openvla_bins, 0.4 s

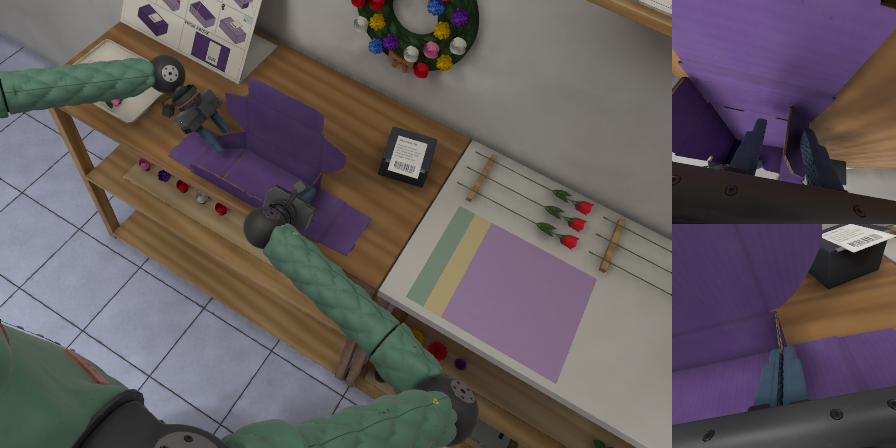R -64 -75 1360, 40 -40 82, 86 48 -19, 2. L -281 -206 1436, 56 69 46, 50 -72 47, 38. Base. Camera 1987, 10 -51 -85

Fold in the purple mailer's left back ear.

128 128 128 128 128 128 1 152 161 114 161 122 133 122 128 128 128
